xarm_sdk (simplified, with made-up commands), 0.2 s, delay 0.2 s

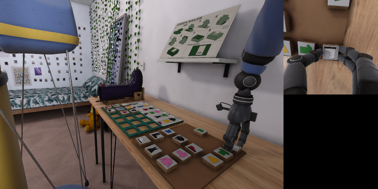R 587 -633 773, 1 0 -100, 99 -12 1, 45, tips 0 -35 176, 15 33 178, -15 33 178. Camera -17 -719 1083, 66 71 -23, 74 -68 4
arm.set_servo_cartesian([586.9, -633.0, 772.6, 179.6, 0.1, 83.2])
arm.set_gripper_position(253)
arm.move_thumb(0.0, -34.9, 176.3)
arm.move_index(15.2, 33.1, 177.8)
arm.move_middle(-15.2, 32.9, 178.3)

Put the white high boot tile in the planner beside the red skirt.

arm.set_servo_cartesian([583.4, -622.3, 798.4, 179.6, 0.1, 84.2])
arm.set_gripper_position(165)
arm.move_thumb(0.0, -13.5, 169.5)
arm.move_index(15.2, 15.0, 172.8)
arm.move_middle(-15.2, 14.8, 173.2)
